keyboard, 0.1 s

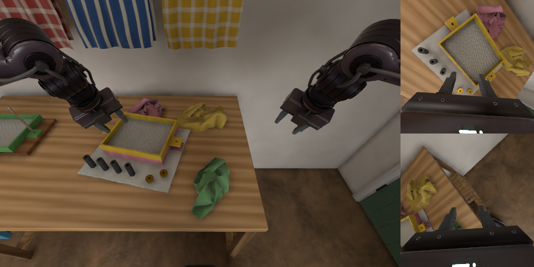R 271 384 392, -6 94 34, 81 25 -54, 51. L -267 384 397, 6 94 33, 82 -24 53, 51. Base. Head 0 47. Camera 596, 0 73 68, 100 0 0

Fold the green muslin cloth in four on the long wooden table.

B 0 -3 0.0
